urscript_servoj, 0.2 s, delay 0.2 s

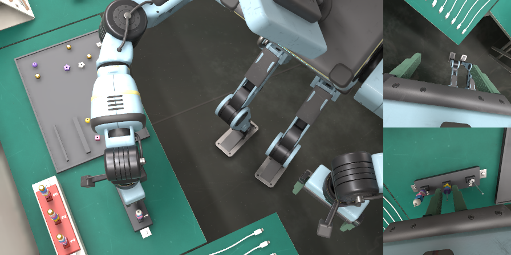R joints 130 12 -108 62 -75 80 -107, 630 -86 867, 0 0 -100, -42 -91 0, 23. L joints 7 132 40 114 128 -82 45, 426 284 1056, 0 0 -100, 0 -100 0, 110. Torso joints 350. Base. Camera 833 216 2099, -32 -22 -92, -64 76 4
servoj([2.2631, 0.2064, -1.8827, 1.0876, -1.3086, 1.3899, -1.8720]) # right
rq_move(201) # right
servoj([0.1190, 2.3104, 0.7044, 1.9954, 2.2346, -1.4289, 0.7888]) # left
rq_move(0) # left
set_torso([0.350])
set_base([0.000, 0.000, 0.0000])

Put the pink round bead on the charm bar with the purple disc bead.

servoj([2.2776, 0.2081, -1.8754, 1.0895, -1.3026, 1.4047, -1.8719]) # right
rq_move(189) # right
